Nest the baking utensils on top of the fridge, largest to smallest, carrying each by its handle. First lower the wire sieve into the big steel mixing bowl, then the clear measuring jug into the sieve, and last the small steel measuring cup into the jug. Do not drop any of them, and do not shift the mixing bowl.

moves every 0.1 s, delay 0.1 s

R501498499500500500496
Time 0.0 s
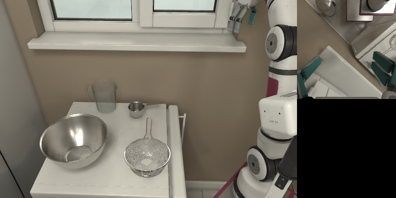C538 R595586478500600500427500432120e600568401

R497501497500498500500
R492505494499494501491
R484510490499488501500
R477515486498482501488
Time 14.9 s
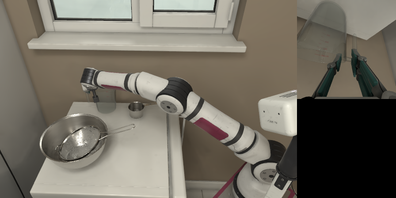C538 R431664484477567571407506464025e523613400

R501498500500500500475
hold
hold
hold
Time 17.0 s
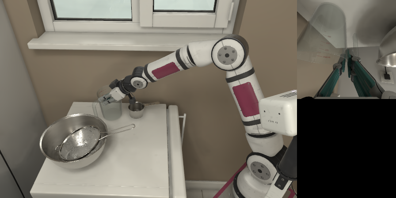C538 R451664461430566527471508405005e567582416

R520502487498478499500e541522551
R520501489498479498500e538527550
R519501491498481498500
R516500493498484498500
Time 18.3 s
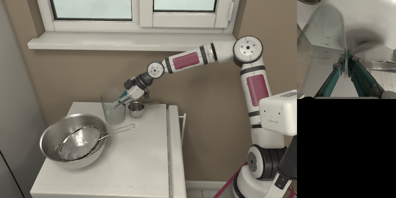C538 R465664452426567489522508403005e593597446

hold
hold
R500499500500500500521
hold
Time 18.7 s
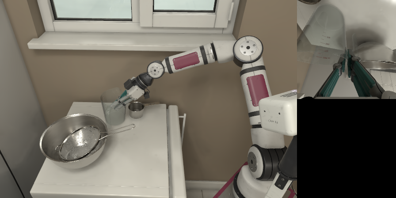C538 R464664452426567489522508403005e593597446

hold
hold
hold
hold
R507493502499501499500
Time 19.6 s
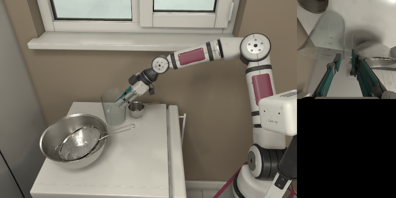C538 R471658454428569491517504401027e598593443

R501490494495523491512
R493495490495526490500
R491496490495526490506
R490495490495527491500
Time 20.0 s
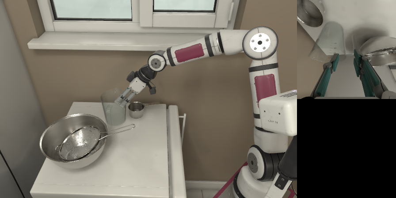C538 R472655451438578507483496401042e591579424

R490495490496527491504
R490495489497527492500
R490496489498528493503
R489496489499529494500
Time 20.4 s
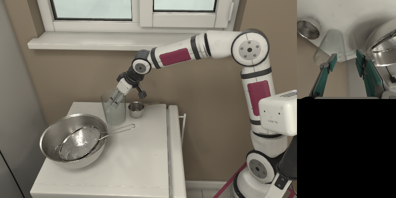C538 R467654447455586523445494417052e576574407

R489497489500528495500
R489497489502528497500
R489497489504529498500
R489497488505528499500
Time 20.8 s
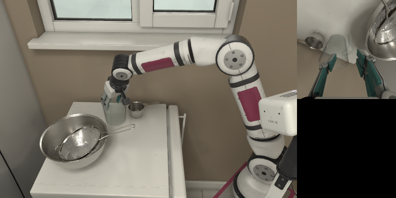C538 R462653442474588539415499447053e563577400

R489497489506527500503e468516489
R490496489507528500500
R490497489507527500500
R491498491506524500500
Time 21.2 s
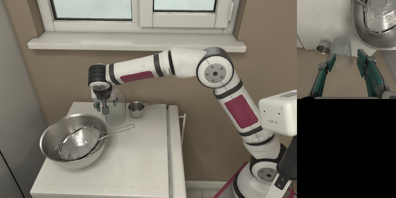C538 R457652437495585553401502486056e548584394

R494500494506521500500
R497503499505516501500
R500504503504510501500
R502502504
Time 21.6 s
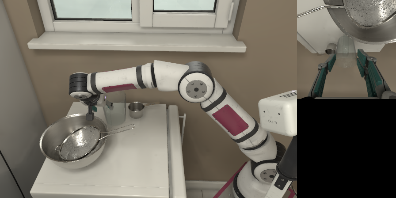C538 R454654435510580559401501515056e536593390

R501500501501501500500
hold
hold
hold
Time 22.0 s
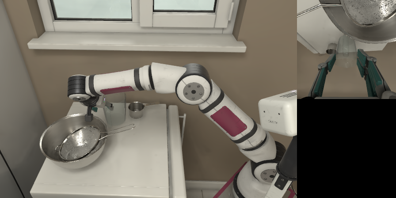C538 R454654436511579560401501517056e534595389

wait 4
R503502504500500501495
R504507508501499501488
R505513512
R504517513500498501495
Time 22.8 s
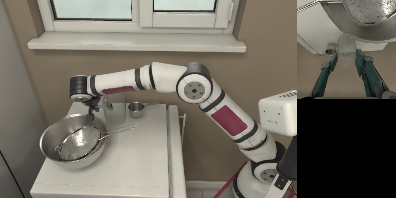C538 R455656438511579560401500517044e535594390

R504517515
R504515514501499500497
R503512511
R503508508
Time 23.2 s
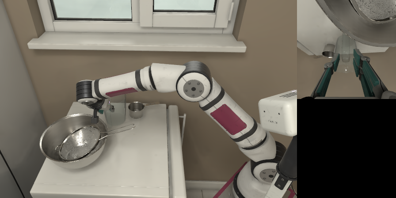C538 R456664444509579561401500515035e535595393

R502502504
hold
hold
R501498500500500501465
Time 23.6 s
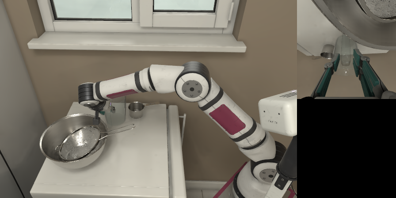C538 R456667446509578561401500515035e535595394

hold
hold
hold
hold
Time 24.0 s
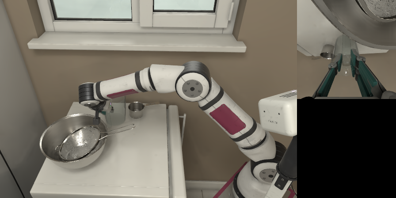C538 R456667446508579561401499515021e535595394

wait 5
R501498499
hold
R501498499
hold
hold
R501489499
R501479499
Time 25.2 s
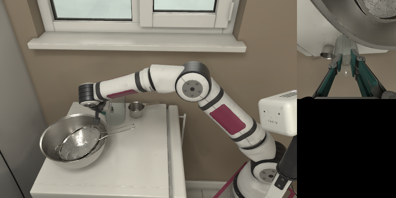C538 R456667446508578561401499515021e535595394

R502465501500500500500
R502455501500499500500
R501448500500498500500
R500445497500497500500
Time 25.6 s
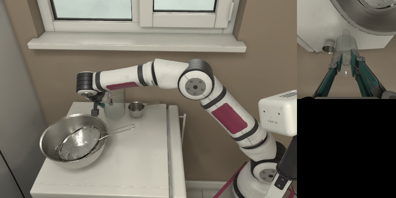C538 R456654446508579560401500514021e537593393

R498448488500495499500e503496497
R495453477500491498500
R492466465500487497500
R489479454499484496500
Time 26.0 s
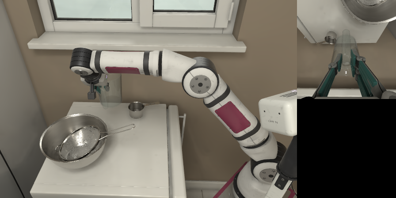C538 R454633441504580560400501505021e539590391

R488487449499483495500
R488490449500483495500
R488491448500483495500
R488492448499483495500
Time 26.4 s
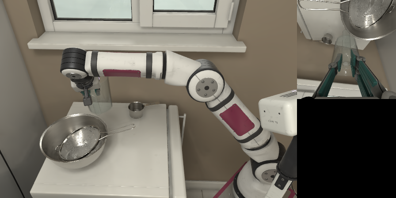C538 R449626420495581559402508480021e539588383

R488493448499482495500
R488497449499483496500
R491510459499486497500
R494522472500489497500
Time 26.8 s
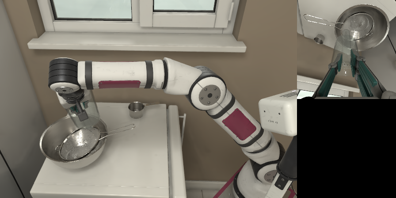C538 R443625397486582555412515455021e538589375

R497523485500493498500
R500517495500497500500
R502508500
hold
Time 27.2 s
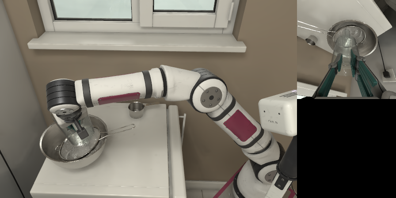C538 R441635389482583553418517445021e538589374

hold
hold
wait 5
R501504501501500501500
R501512501e501500505
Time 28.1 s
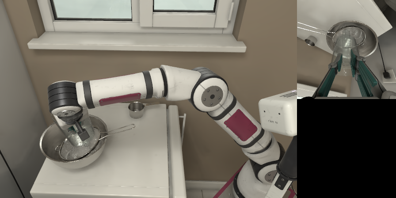C538 R441635389482583553418517445021e538589374

R501520501500500501500
R500526500500500502500
R500527501
R501524501
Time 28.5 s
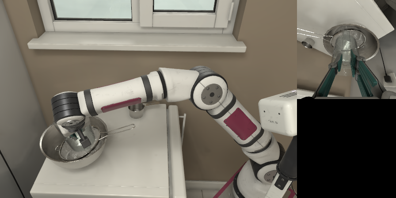C538 R440645389481583553418516446021e538589376

R500520503
R499517503
R500514502
R501510501500499500500
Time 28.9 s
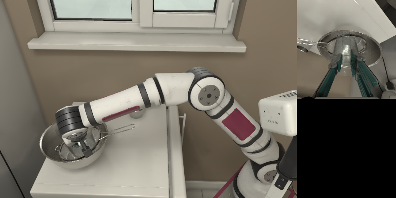C538 R440655390481582553417515446021e537590376

R501508500
R501506500
R502503499
hold
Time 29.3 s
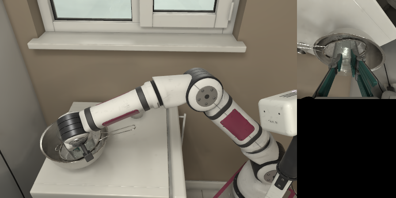C538 R439660391480582553418515445021e536591377

hold
hold
R501498499499500499519
hold
R502498500
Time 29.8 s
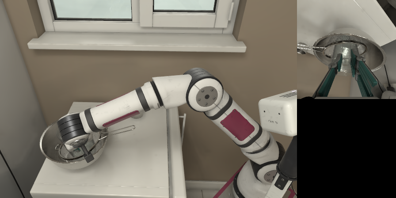C538 R439660390480582553418516445023e536591376

R502498501
hold
hold
hold
hold
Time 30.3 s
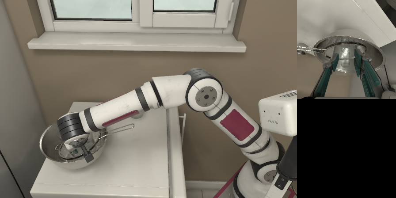C538 R439661391480583553418516445040e536591377

R503491496
R505483490
R507473484500499500500
R511467483500497498503
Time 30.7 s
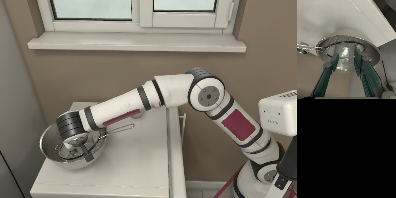C538 R440656388480583553418516445040e537590376

R519471498499493494500
R527480519498489491506
R533491537497487489500
R534498544497486489503
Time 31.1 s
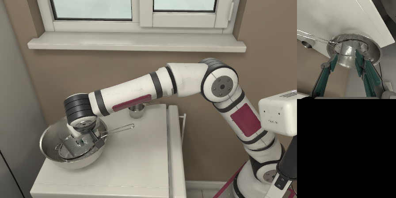C538 R449646390482586549428522434046e545584377

R534502549497486489500
R533502548497486489500e527489526
R533502548497486490500e525491523
R534503549497486490504
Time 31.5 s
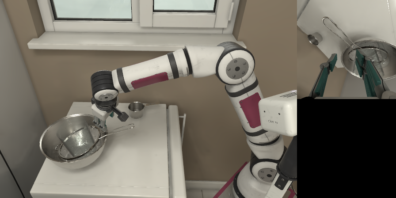C538 R463648411486590541448529420049e557577388

R533504547497486490500
R532506547497486490500
R533506547496486491500
R533507548496486492500
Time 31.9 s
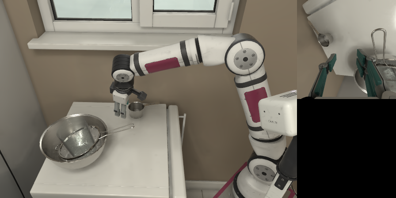C538 R477651433491593534471531409053e567574395

R533508548497486492500
R532509547497486492500
R532510546496486492500
R531510546496486493500
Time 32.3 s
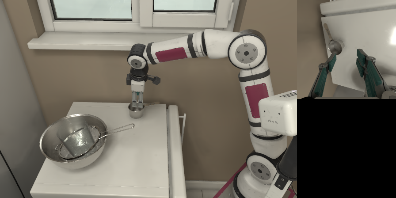C538 R491655454496596528495527404053e573574403

R531510546496486493500e509509528
R530512545496486493500
R525517537497488494500
R518522527498491495500
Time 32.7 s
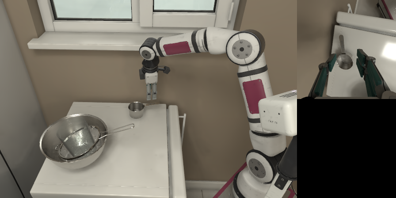C538 R504661474501598521518520404053e576578415

R509521515499494497500
R504516507499497499500
R501506501
R501501500
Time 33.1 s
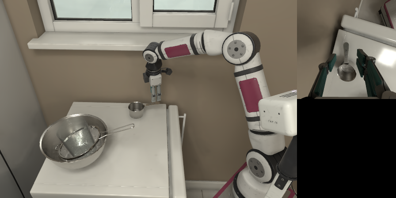C538 R508670480503598519526517405053e576582422

hold
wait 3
R500499498
R499499497
hold
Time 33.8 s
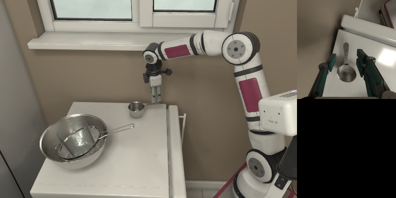C538 R508670480503598519526518405053e576582422

hold
hold
R502503501500499499497
R503509503500499499489
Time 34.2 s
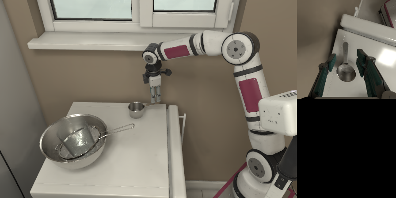C538 R508670480503598519526518405053e576582422

R503516505
R503519506501499500494
R502521505
R502519504500500500497
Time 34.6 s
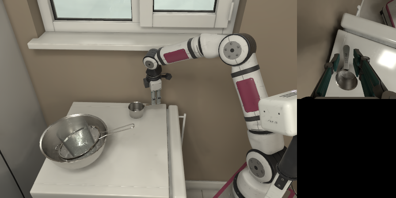C538 R509679482504598520528518406036e575584424

R501515503
R501510502
R501504500
R501500500
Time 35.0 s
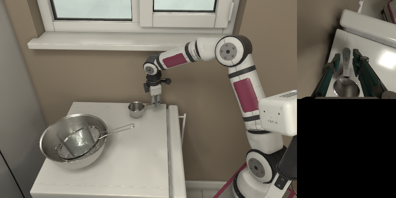C538 R509685483504598519528517405033e573587427

hold
R501498500500500500467
hold
R501498499
hold
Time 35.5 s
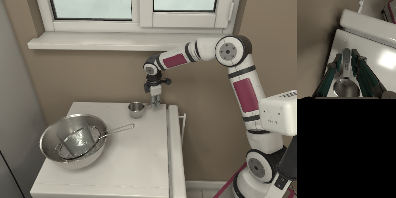C538 R509685484504598519528517405019e573587427

hold
hold
R500490498
R498480496
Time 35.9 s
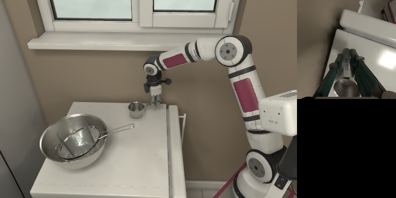C538 R509685483504598519528517405018e573587427

R496468494501499502500
R495460493501498503500
R494452492502496505500
R492450491503494507500
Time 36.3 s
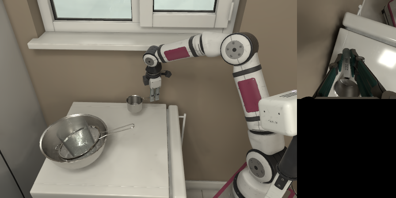C538 R507671481501598521529520406018e575582423

R489449489504492508500
R485452486505489507500
R479457482507486505500
R473464479510483502500
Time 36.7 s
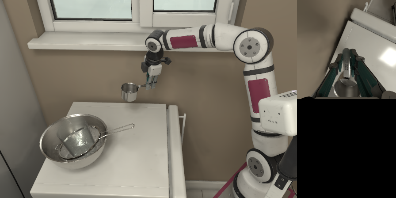C538 R501650476487595527540530413018e581576413

R469473477511481499500e497496490
R467480477511481498500
R468485478511481497500
R467485477511480497500
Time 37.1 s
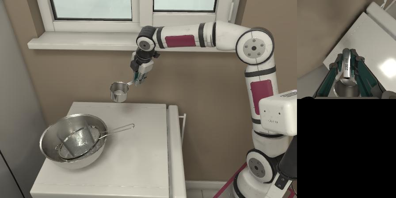C538 R487640466480591537562541434018e580573408

R468485477511481497500
R468485477512481497500
R468485477512481497500
R468485477511481497500
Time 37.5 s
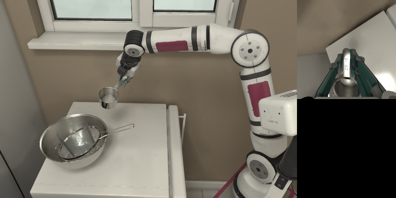C538 R472634456473585545581546463018e575574405

R467485477511481497500
R468486477511481497500
R468485477512481497500
R468485477511481497500
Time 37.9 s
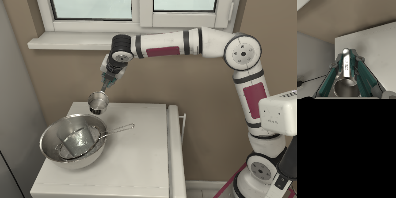C538 R457628446463578550589545496018e568576404

R468485477511481496500
R468485477511481497500
R467486476511481497500
R468485476511480497500
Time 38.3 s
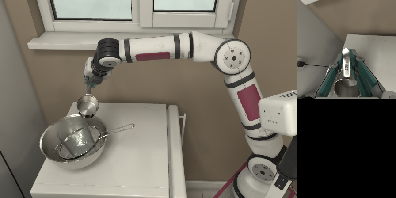C538 R443623436453572551588537529018e561579403

R468485477512481497500
R468485478512481497500e480513500
R468485477511481497500
R468486477511481497500
